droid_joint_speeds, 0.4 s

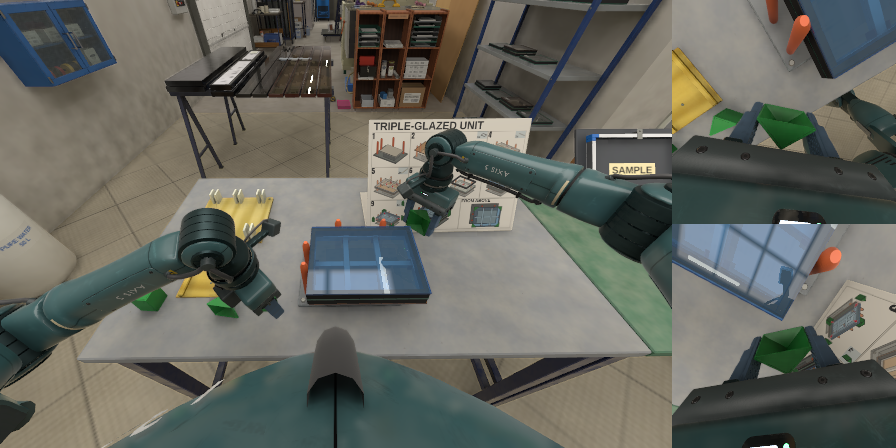R joints 79 35 -86 73 -96 86 -94, 552 -213 108, -3 3 -100, 74 68 0, 58. L joints 42 43 -54 133 -122 102 28, 338 133 115, 12 -13 -98, -70 -71 1, 58. Torso joints 467. Base. Head 0 45. Camera 111 0 547, 71 0 -71, 0 -100 0

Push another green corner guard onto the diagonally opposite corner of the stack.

[-0.07, -0.01, -0.04, 0.07, -0.05, -0.08, -0.01, 0.58, 0.13, -0.35, -0.39, -0.23, -0.23, -0.08, 0.21, 0.59, -0.002, 0.000, 0.000, 0.000, 0.00, 0.00]
